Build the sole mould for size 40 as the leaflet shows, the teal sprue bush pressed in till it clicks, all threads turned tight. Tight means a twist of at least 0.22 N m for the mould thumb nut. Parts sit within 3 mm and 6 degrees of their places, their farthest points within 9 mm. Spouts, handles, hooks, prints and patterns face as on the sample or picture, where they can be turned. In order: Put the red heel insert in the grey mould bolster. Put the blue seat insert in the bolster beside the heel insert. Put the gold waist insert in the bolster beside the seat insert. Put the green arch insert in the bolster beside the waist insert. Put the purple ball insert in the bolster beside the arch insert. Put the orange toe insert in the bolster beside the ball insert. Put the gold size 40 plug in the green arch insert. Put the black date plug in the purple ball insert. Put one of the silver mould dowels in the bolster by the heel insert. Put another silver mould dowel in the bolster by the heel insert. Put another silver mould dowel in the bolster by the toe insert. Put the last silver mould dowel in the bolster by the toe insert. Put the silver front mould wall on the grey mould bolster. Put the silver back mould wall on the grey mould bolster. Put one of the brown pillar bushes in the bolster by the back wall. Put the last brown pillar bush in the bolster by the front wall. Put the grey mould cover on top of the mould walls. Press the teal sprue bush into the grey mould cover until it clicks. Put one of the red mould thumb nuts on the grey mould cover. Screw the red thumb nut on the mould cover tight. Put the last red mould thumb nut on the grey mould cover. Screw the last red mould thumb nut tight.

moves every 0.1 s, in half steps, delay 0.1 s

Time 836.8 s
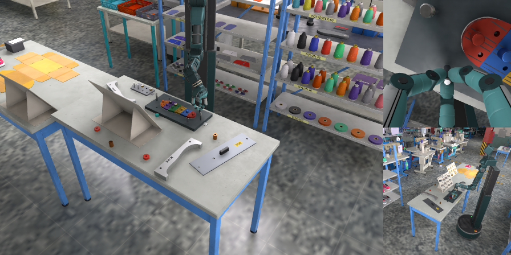C538 R510783667501600501421500561003t500490651i509505652m492505652e506728742

R500532504
R500524504
hold
hold
R498508501t500508496i489493494m512493493
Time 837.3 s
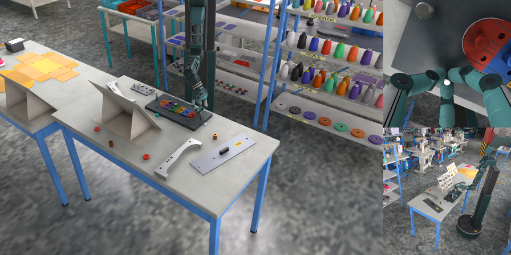C538 R510785667501600501421500561003t500490651i509505651m492505652e506728742

R498498501500500500500t500499500i499500500m501500500
R499498498i501500500m499500500
R499498498t500499500i501501500m499501500
R500496500t500499499i501501499m499501499
R500492500t500498499i502501499m499501499
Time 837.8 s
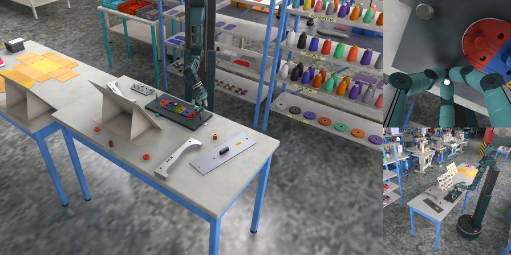C538 R510784667501600501421500561008t500488652i511506652m489506653e506728743

R500480500t500493500i506503500m494504499
R498464501t500493501
R493444505500502500500t500495501m495503501
R485432510500504500500i502501501
R460430529500512500500
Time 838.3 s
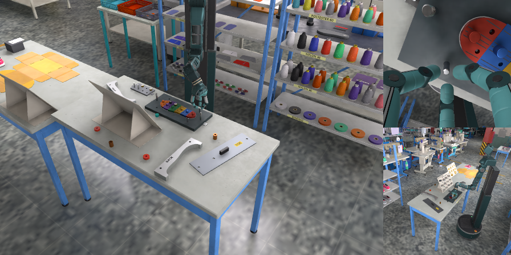C538 R509775668501600500421501562022t500481652i516509652m483510652e505728743

R435438547500522500500
R415462561500532500500
R404484568502536499500
R400498569502540499500
R400502569501542502500
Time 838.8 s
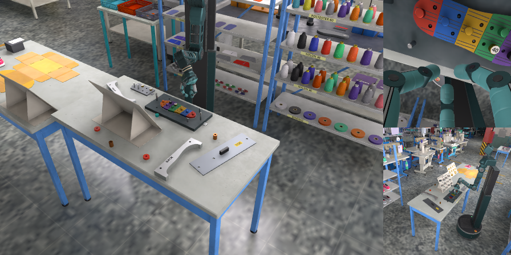C538 R490764682502600500439501579023t500480652i517510652m483510653e505729752

R399502570501546502500
R399502570503548501500
R400502569503548501500
R400502569501546502500
R399502570501546502500
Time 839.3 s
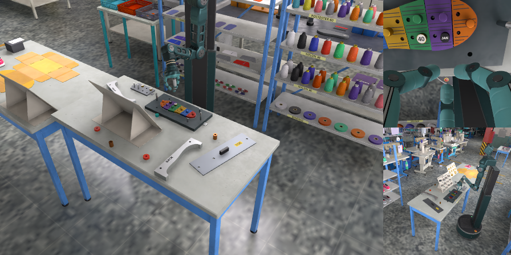C538 R464764700502600499476502597023t500480652i517510652m483510653e506730756

R399502570503546503500
R399502570503546503500
R399502570503542501500
R398502568501540502500
R396502569501538502500
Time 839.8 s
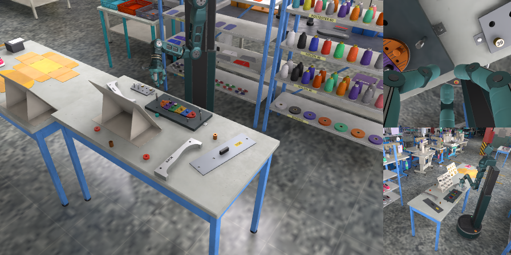C538 R437764718501600499516501599023t500480652i517510652m483510653e497729755

R399502570501534502500
R400500569503532501500
R407500564503528501500
R419500556501522502500
R441500540501516502500
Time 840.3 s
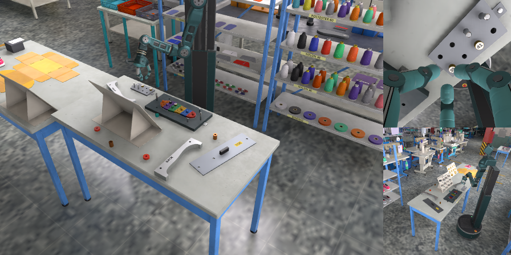C538 R412764736501600499544500590023t500480652i517510652m483510653e481725756

R462500528501510502500
R482500514
hold
hold
hold
